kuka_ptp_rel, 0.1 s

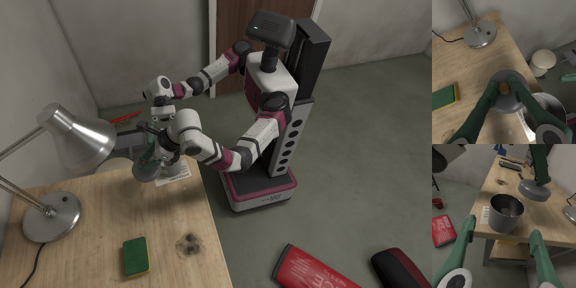R joints 78 -8 49 -118 74 -46, 521 218 946, 9 91 -41, 99 -10 0, 100. L joints 75 57 62 -128 103 -10, 599 348 1012, 66 -11 -74, -17 -99 -1, 18. Torso joints 508. Camera 523 856 1690, -18 -60 -78, -96 27 1

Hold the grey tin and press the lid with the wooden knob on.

R: PTP_REL {A1 0.09, A2 -0.02, A3 -0.28, A4 0.04, A5 -0.12, A6 -0.14}
L: PTP_REL {A1 -1.81, A2 2.69, A3 2.53, A4 6.21, A5 1.17, A6 -0.89}
L: GRIP(0.0)
